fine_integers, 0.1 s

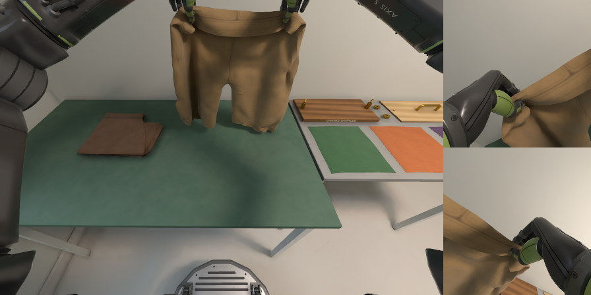R 689 -176 1210, 53 -1 -85, 85 -1 53, 0, tips 15 33 124, 21 48 125, 2 47 126, -13 47 122, -28 49 110. L 688 82 1212, 53 1 -85, -85 0 -53, 0, tips 17 -32 124, 21 -48 125, 3 -45 125, -13 -47 122, -28 -49 109. Base. Head 0 48. Camera 103 -1 1312, 67 0 -75, 0 -100 0
68898,-17606,120961,19171,18912,5299,0,1470,3279,12352,2127,4833,12499,223,4689,12560,-1293,4749,12195,-2809,4929,10960,68754,8217,121228,-19029,18971,-5443,29,1659,-3157,12358,2094,-4824,12498,268,-4548,12461,-1297,-4728,12159,-2753,-4877,10926,0,0,0,-9,8389

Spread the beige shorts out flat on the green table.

68879,-17614,121004,19167,18906,5301,0,1813,6177,11160,1890,3119,11628,500,3870,12050,-1288,4776,12187,-2799,4926,10960,68732,8224,121271,-19029,18971,-5444,0,1805,-5956,11233,1878,-3005,11590,498,-3898,12076,-1293,-4772,12178,-2766,-4952,10923,-2,3,-1,-4,8388
